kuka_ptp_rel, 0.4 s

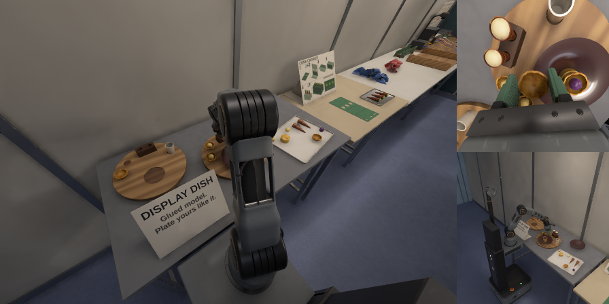R joints 22 23 104 -21 37 -129, 512 -226 119, 20 -31 -93, -85 -53 0, 52. Torso joints 509. Base. Head -35 47. Camera 6 121 657, 56 -39 -73, -57 -82 0

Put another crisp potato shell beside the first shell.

PTP_REL {A1 -10.33, A2 1.50, A3 -2.72, A4 0.82, A5 0.78, A6 -2.41}
GRIP(50.6)
